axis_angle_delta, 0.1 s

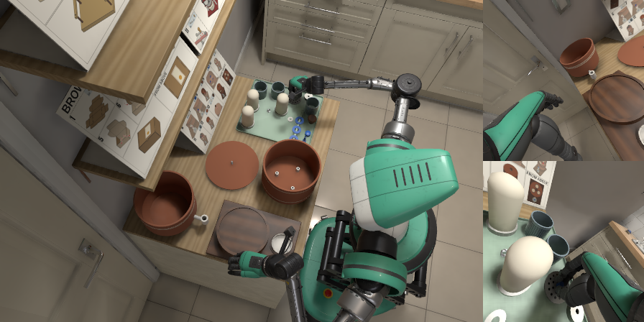R 464 -524 29, 0 0 -100, 69 -73 0, 4, tips 15 36 124, 24 55 125, 6 57 125, -10 40 63, -21 39 57. L 445 275 230, 0 0 -100, -100 0 0, 96, tips 15 12 123, 21 -106 124, 4 -106 125, -12 -107 122, -28 -104 102. Base. Camera 396 550 1556, 12 -42 -90, -96 -27 0

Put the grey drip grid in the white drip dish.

right position: 0.0 0.0 2.1; gripper: 0.0; thumb: 0.1 0.8 -0.3; index: -0.1 -0.5 -0.2; middle: 0.0 -0.4 -0.1; ring: 0.0 0.0 -0.3; little: 0.0 0.0 -0.2
left position: 0.0 0.0 0.0
base: 0.0 0.0 0.0
